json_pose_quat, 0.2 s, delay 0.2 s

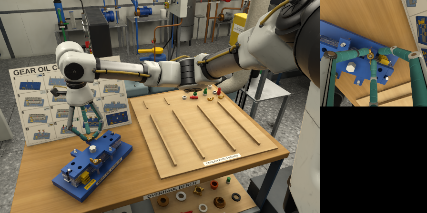R 562 -363 944, -1 0 -100, -51 -86 0, 23, tips 0 -18 200, 16 10 199, -16 9 199. Base. Camera 244 213 1483, 9 -82 -56, -99 -12 1
{"arm": {"position": [0.562, -0.363, 0.944], "rotation": [0.000, -0.964, 0.267, 0.003], "gripper": 0.023, "thumb": [0.000, -0.018, 0.200], "index": [0.016, 0.010, 0.199], "middle": [-0.016, 0.009, 0.199]}, "base": [0.000, 0.000, 0.000]}

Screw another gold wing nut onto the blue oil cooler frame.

{"arm": {"position": [0.560, -0.365, 0.945], "rotation": [0.000, -0.914, 0.406, 0.004], "thumb": [0.000, -0.016, 0.199], "middle": [-0.017, 0.006, 0.199]}}
